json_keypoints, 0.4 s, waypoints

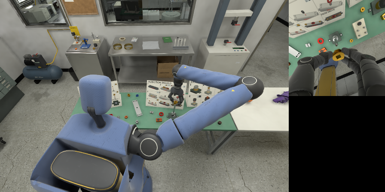R 615 -350 1055, -4 -4 -100, -31 -95 5, 24, tips 0 -23 176, 15 22 178, -15 24 178. Base. Camera -201 -302 2012, 64 19 -74, 25 -97 -3
{"arm": {"points": [620.9, -344.9, 1174.8, 622.1, -329.2, 1053.8, 608.8, -370.5, 1056.1], "thumb": [0.0, -22.6, 176.1], "index": [15.2, 22.4, 177.6], "middle": [-15.2, 24.4, 178.0]}, "base": [0.0, 0.0, 0.000]}

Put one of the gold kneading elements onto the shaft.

{"arm": {"points": [634.7, -345.1, 1166.0, 634.6, -337.1, 1045.4, 625.7, -364.7, 1047.1], "thumb": [0.0, -15.2, 173.6], "index": [15.2, 17.2, 176.2], "middle": [-15.2, 17.6, 176.0]}}
